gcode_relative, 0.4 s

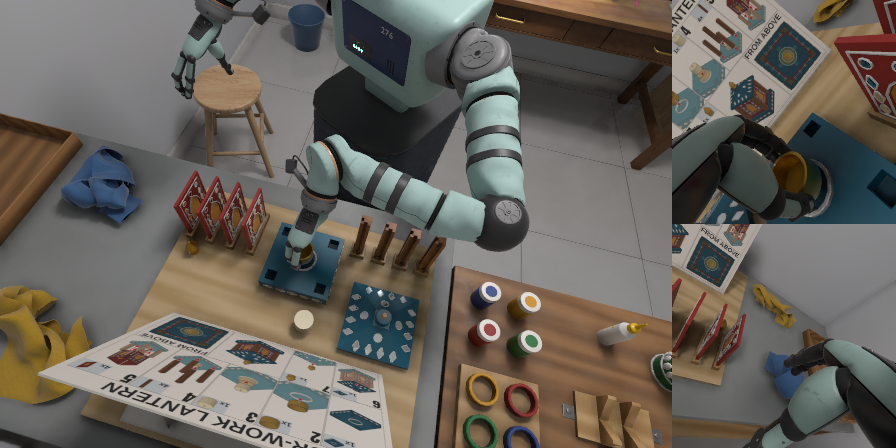R 451 -135 1052, 0 0 -100, 100 0 0, 81, tips 13 -10 103, 18 89 104, 3 90 105. L 513 191 882, 0 0 -100, -93 -38 0, 40, tips 13 -11 105, 18 -64 105, 3 -64 105. Base. Camera 721 430 1543, -40 -30 -87, -70 71 7

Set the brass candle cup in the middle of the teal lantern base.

T2 G91 G1 X0.3 Y1.4 Z-0.8 A0.0 B0.0 C0.0 S25.0
